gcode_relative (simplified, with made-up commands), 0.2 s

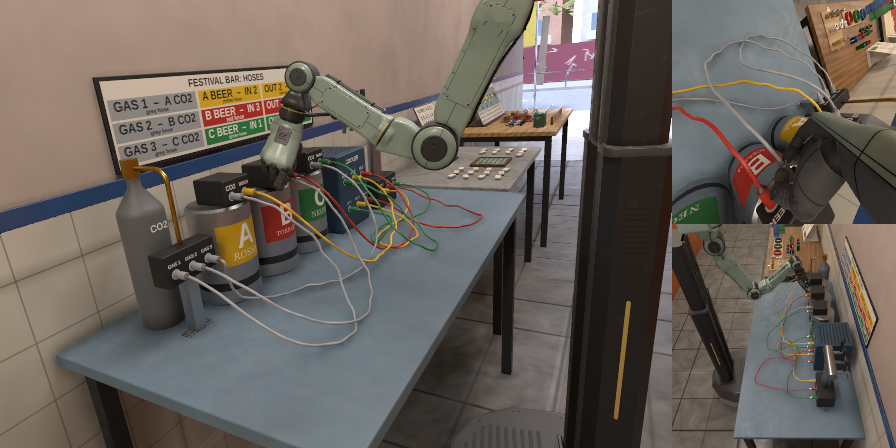R 638 2 1060, 39 -51 -77, 13 86 -50, 3, tips 24 41 129, 24 71 130, 8 54 76, -14 52 67. Base. Camera 130 1064 1309, 32 -90 -31, -95 -31 -9

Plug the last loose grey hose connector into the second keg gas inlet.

G91 G1 X-5.2 Y0.6 Z-1.4 A0.0 B0.0 C0.0 S3.8
M100 (thumb) -0.2 -1.2 0.3
